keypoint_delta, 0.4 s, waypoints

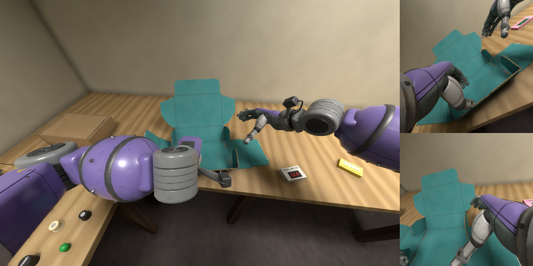R 148 338 349, -72 69 -1, 10 12 99, 96, tips 15 -31 112, 21 124 112, 4 124 114, -12 125 110. L -16 368 232, 0 99 15, -5 15 -99, 39, tips 15 -19 125, 20 -74 126, 5 -73 125, -12 -70 121. Base. Head 0 46. Camera 474, 0 72 69, 100 0 0

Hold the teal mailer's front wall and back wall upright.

R471520524506502493495500494t500500500i500500500m500500500r500500500 L492484535480500493534503487t500503500i501498500m499496500r500493500 B500500500 E500500
